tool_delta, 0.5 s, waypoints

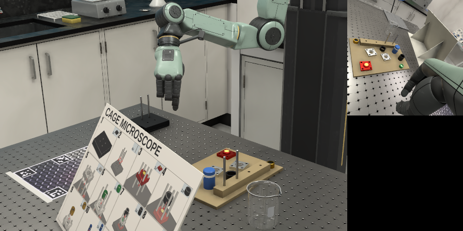R -12 517 1468, 0 100 6, -9 6 -99, 5, tips 19 39 149, 21 73 150, 8 52 90, -13 48 80. Camera 660, -1 36 93, 100 3 0

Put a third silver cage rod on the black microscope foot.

R608664493492500500501t500500500i500500500m500500500r500500500
